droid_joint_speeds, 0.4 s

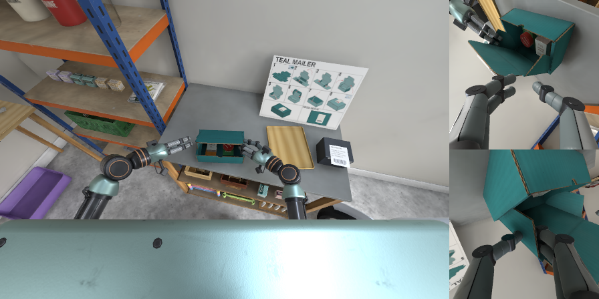R joints -20 -3 114 61 -44 -139, 485 -82 117, 76 61 -24, -53 79 33, 4, tips 0 -11 145, 12 9 145, -12 11 146. L joints -21 31 130 65 -46 -80, 442 153 179, 62 -67 -41, 29 67 -68, 27, tips 0 23 145, 12 -21 147, -12 -22 146. Torso joints 703. Base. Head 0 60. Camera 117 1 688, 50 0 -87, 0 -100 0

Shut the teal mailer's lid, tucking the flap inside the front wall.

[0.00, 0.00, 0.00, 0.00, 0.00, 0.00, 1.00, 0.000, 0.000, 0.000, 0.000, 0.000, 0.000, 0.000, 0.000, 0.000, 0.61, -0.10, 0.11, 0.06, -1.17, 1.61, 0.79, 0.000, 0.000, 0.000, 0.000, 0.000, 0.000, 0.000, 0.000, 0.000, 0.000, 0.000, 0.000, 0.000, 0.00, 0.00]
